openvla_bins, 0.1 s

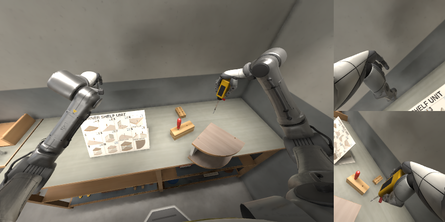R 304 -107 630, -3 68 73, -62 -59 52, 35, tips 14 23 134, 24 74 135, 7 75 135, -12 71 131. L -352 -112 601, -20 36 91, 5 93 -35, 42, tips 12 -11 131, 16 -91 132, 7 -47 80, -11 -44 71. Base. Head -9 45. Camera 811, 0 -71 -71

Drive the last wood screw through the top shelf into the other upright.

138 138 116 128 128 128 50 128 128 128 128 128 128 128 128 128 128 128 128 128 128 128 128 128 128 104 128 128 128 128 128 128 128 128 128 128 128 128 128 128 128 128 128
